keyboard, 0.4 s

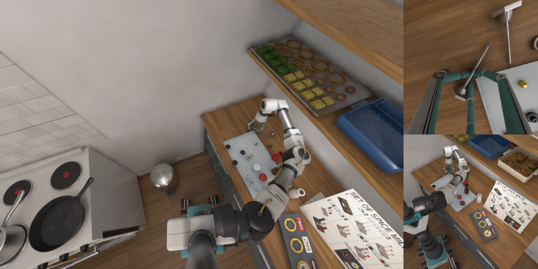R 414 999 602, 0 100 0, -41 0 -91, 13, tips 0 -5 198, 5 5 199, -23 13 199. Base. Camera 1011, 0 88 48, 100 1 0

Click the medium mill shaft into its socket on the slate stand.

> a5 r14 w3 e4 thumb 0 -2 2
